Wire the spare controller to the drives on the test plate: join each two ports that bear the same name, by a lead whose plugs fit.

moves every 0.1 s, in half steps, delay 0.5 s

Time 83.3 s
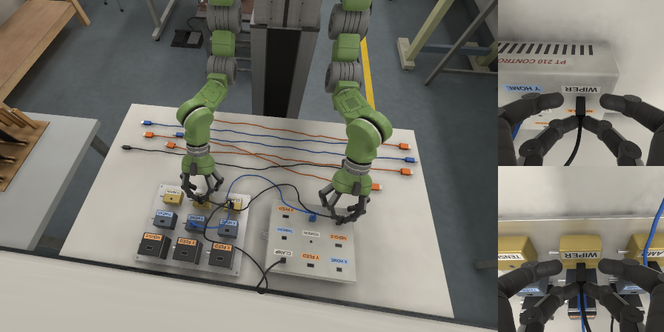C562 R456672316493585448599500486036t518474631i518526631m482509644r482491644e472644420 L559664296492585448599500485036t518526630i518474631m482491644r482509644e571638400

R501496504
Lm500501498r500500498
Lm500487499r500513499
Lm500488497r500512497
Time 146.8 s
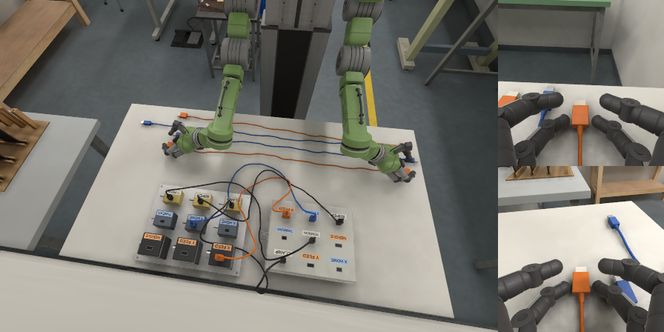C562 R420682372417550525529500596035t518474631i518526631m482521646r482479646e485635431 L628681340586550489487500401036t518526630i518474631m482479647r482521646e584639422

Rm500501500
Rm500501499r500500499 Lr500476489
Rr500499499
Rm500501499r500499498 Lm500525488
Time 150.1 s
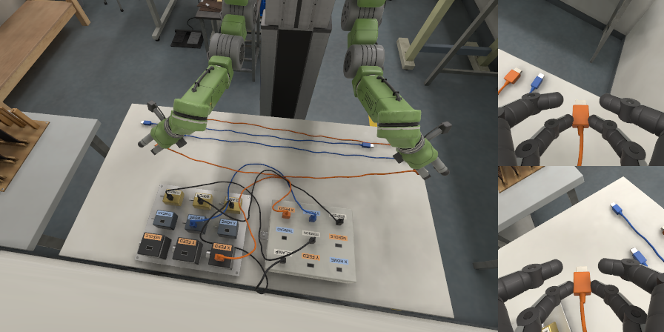C562 R423651353439576522557522579035t518474631i518526631m482517647r482485646e479619412 L620651327566575496522475406036t518526630i518474631m482484646r482516647e584624404

R514460437472520484500 L464458459481480525500
R516460437474520483500 L462460457481480525500e499462461
R520464434474520483500 L459464456481480525500e499458467
R522470433472520484500e492488473 L457468456481480525500e497468468
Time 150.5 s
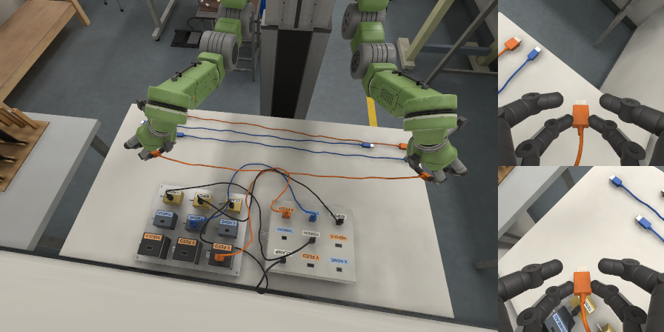C562 R425641339452587515571528564035t518474631i518526631m482517647r482485646e475609401 L613640318552585494542469415036t518526630i518474631m482484647r482516647e584615393

R523476431472518484500 L453474455481480525500
R523476429474518483500 L451478454481480525500
R525480429472520484500 L448482452479478525500
R527488428472520484500 L447488455479480525500
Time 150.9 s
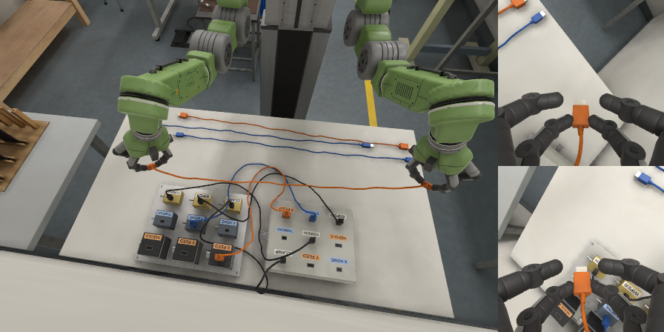C562 R429631323466594503585529544035t518474631i518526631m482517647r482485646e470601389 L604630307536593488563467429036t518526630i518474631m482484646r482516647e584605383

R529492428472520484500 L447494455481480525500
R529496428472520484500 L449506454481480523500
R527512428472520484500 L456528459479480525500
R524530433472518484500 L464550467479480525500
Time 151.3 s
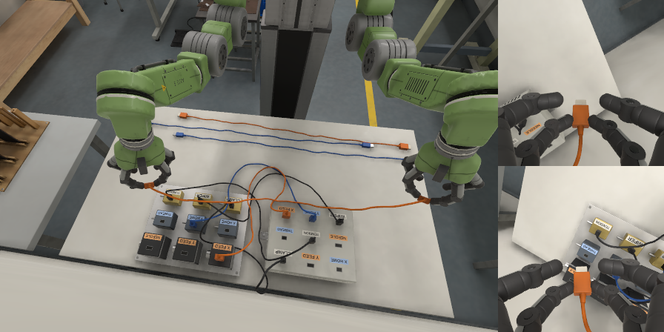C562 R434627309476597491592526528035t518474631i518526631m482517647r482485646e469598383 L595626297523596481576471443036t518526630i518474631m482484646r482516647e583602377

R519554450472518484500 L475568479479478525500
R515574468470520484500 L485580489479480525500
R509592484474518485500 L493588497481482523500
R505598495479514488500 L497592503484484518500
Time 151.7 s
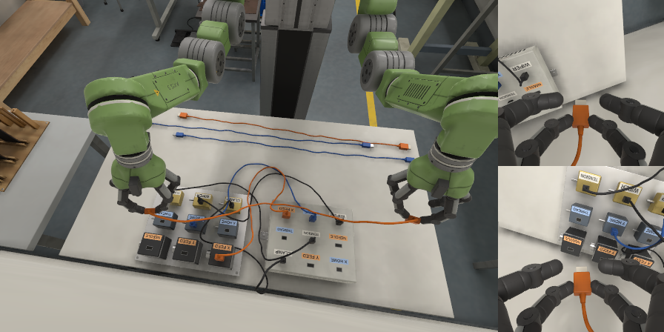C562 R440625292485596475598518509035t518474631i518526631m482517647r482485646e468597376 L583625286510595471589478460036t518526630i518474631m482484646r482516647e581606370

R502590500487508495500 L499584504490490510500
R502576502 L499572504495496505500
R502554502 L500554502
R501538504 L500538502
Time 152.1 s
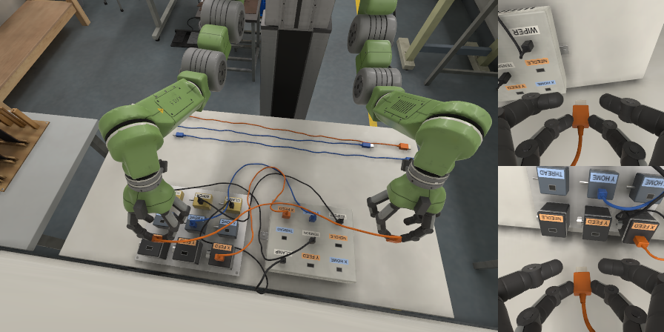C562 R445638279492590457599504490035t518474631i518526631m482517647r482485646e469609378 L576640279497590456597493478036t518526630i518474631m482484646r482516647e582624376

R501520504 L500520502
R501512504 L501510504
hold
L501500504
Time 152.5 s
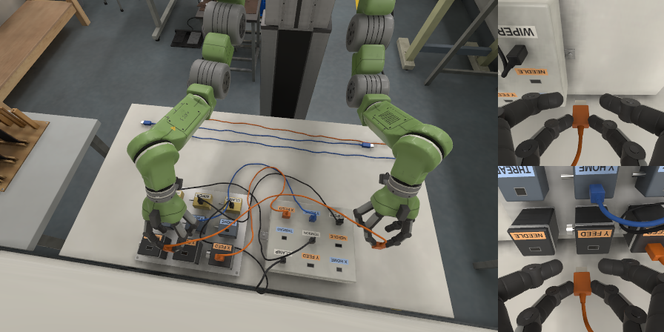C562 R445653278493587451599499485035t518474631i518526631m482517647r482485646e469617382 L576656279494587451599498485036t518526630i518474631m482484646r482516647e583632381

hold
hold
B500499500
B500491500
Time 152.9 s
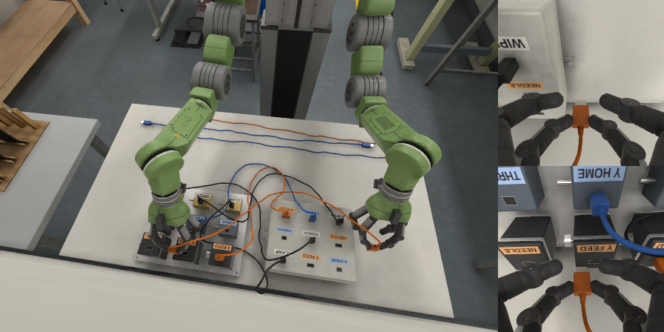C562 R445660278493587451599500485035t518474631i518526631m482517647r482485646e470620383 L576662279494587451599499485036t518526630i518474631m482484646r482516647e583634383

R499498504 B500477500
B500464501
B500458500
B500461500
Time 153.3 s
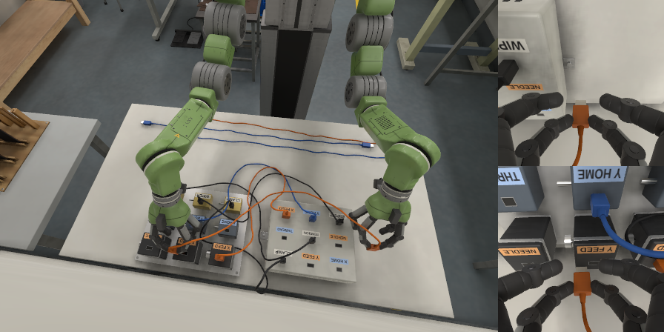C562 R445660278493587451599500485035t518474631i518526631m482517647r482485646e470620383 L576662280494587451599498485036t518526630i518474631m482484646r482516647e583634383

L497498503 B500474499
B500490500
hold
hold
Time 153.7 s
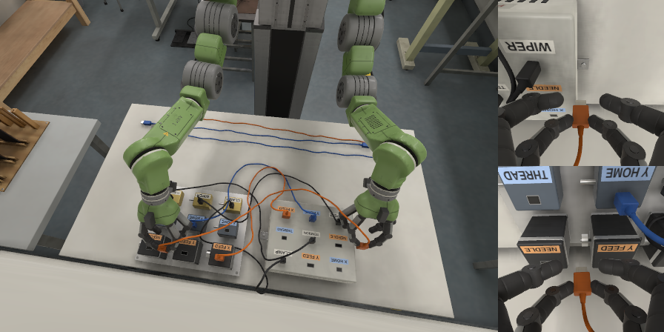C562 R436659280492587451599500485035t518474631i518526631m482517647r482485646e461620384 L567662281493587451599499485035t518526630i518475631m482484646r482516647e575634385

hold
hold
hold
hold
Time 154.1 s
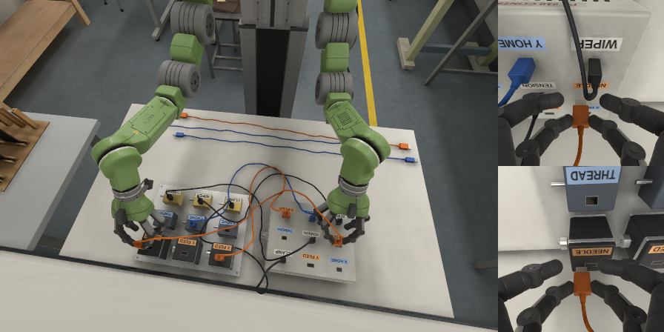C562 R423660282494587450599499485035t518474631i518526631m482517647r482485646e449620386 L554661283494587450599498485036t518526630i518474631m482484646r482516647e563634386

hold
hold
hold
hold
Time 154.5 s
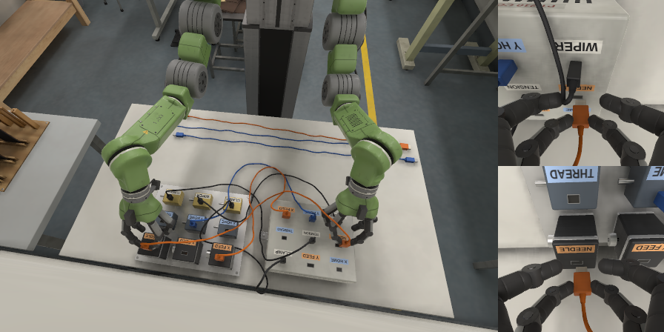C562 R426660281492587451599500485035t518474631i518526631m482517647r482485646e450620386 L557662282493587451599499485036t518526630i518474631m482484646r482516647e564634386

hold
R495502505500500498500 L497500503
R494504508499500496500 L498504502
R497504507 L501506504
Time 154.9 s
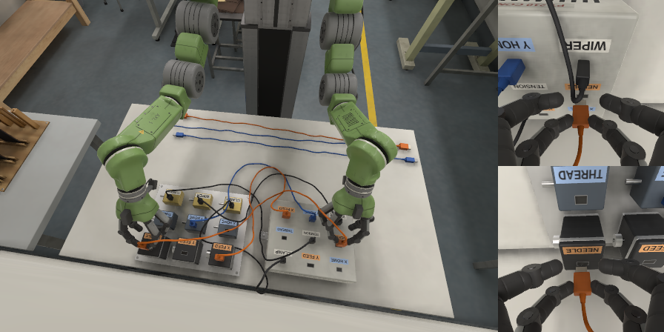C562 R425660281493587451599500485035t518474631i518526631m482517647r482485646e450620386 L556662282494587451599498485036t518526630i518474631m482484646r482516647e564634386

R501502504 L501506504
R503504503 L500504502
R500504502 L500504502
R500504502 L500504502
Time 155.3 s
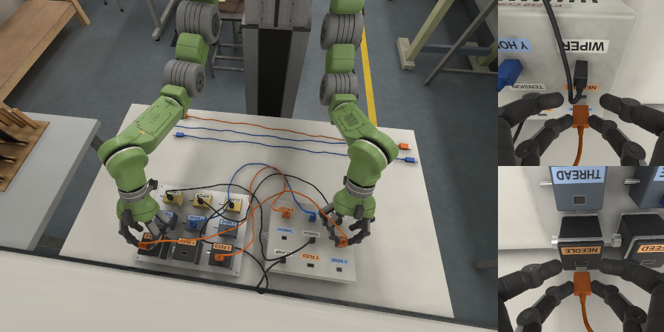C562 R425660282494587450599499485035t518474631i518526631m482517647r482485646e450620386 L556663282494587451599498485036t518526630i518474631m482484646r482516647e564635386

R500504502 L500506502
R500508502 L500508502
R500512502 L500510502
R500516502 L500516500
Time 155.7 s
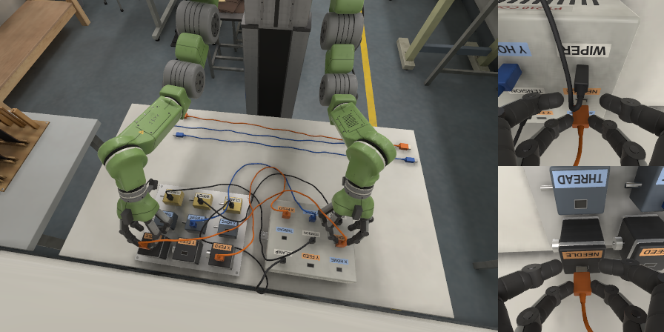C562 R425662282494587450599498485035t518474631i518526631m482517647r482485646e449621386 L556664282494587451599498485036t518526630i518474631m482484646r482516647e564635387

R498520500 L500520498
R498518500
hold
R500508502 L498508500
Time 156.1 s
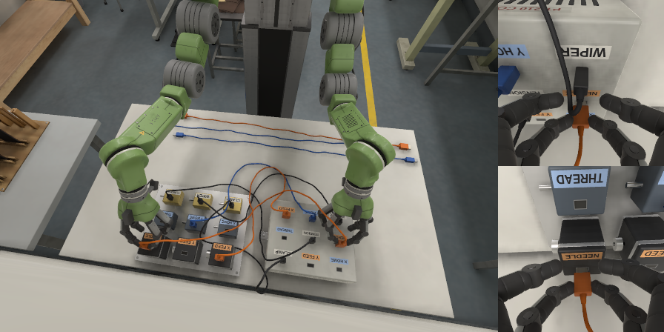C562 R425662282494586450599498485035t518474631i518526631m482518647r482486645e450621386 L556665283494586450599498485036t518526630i518474631m482484646r482516647e564635387

R500502502 L498500502
R498500502
hold
hold
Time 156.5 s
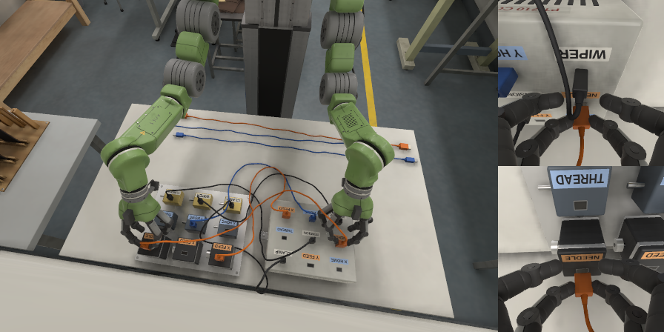C562 R425663282494586449599498485036t518474631i518526631m482519647r482487645e450621386 L556665282494586449599498485036t518526630i518474631m482485646r482517647e564636387

hold
hold
hold
R502506502501500496500 L502508502502500498500
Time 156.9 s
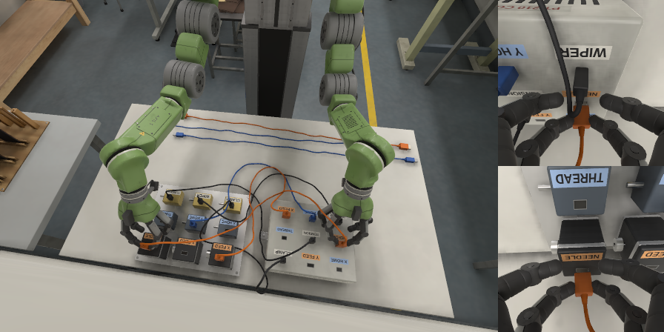C562 R425663281494586450599498485036t518474631i518526631m482519647r482487645e449621386 L556665282494586450599498485036t518526630i518474631m482485646r482517647e564636387

R506508501 L506512501501500496500
R506510501502500502500 L506514501504500501500
R506514499506500509500 L506516499506500507500
R506516499501500504500 L504520499501500504500
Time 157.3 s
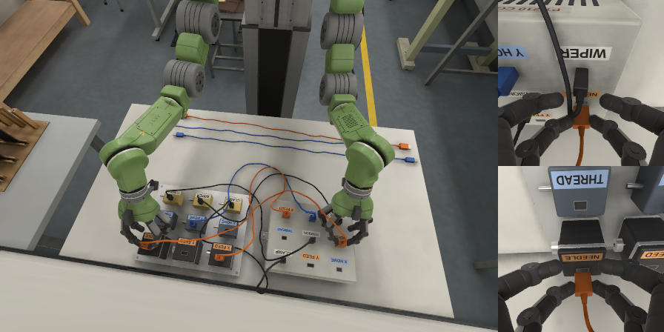C562 R425662282494586450599498485035t518474631i518526631m482519647r482487645e449621386 L556665282494586450599498485036t518526630i518474631m482485646r482517647e564636387

R504518501495500495500 L502520500497500497500
R500516502499500494500 L500518502
R502514502504500499500 L500518502504500499500
R504514499506500501500
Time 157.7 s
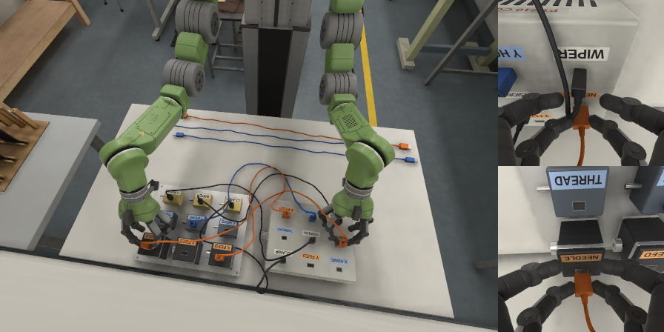C562 R425663281493587451599499485035t518474631i518526631m482519647r482487645e450620386 L557665282493587451599500484036t518526630i518474631m482485645r482517647e564635386

R504512499 L502516500
R504504501 L502508500
R503496503 L502500502
R505496503 L502498502
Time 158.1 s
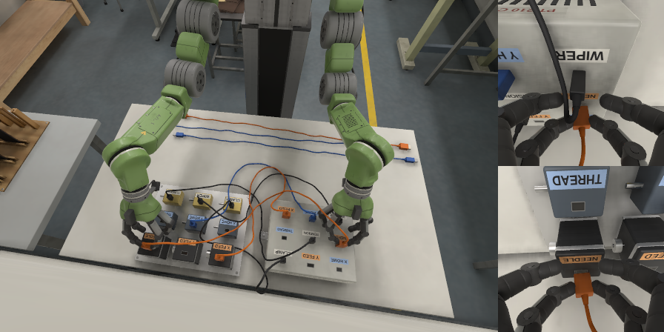C562 R425663281494585448599497485036t518474631i518526631m482519647r482487645e450621387 L557666282494585448599498484036t518526630i518474631m482485645r482517647e564636388

hold
hold
Lm500512495r500489496
Lm500488500r500507500
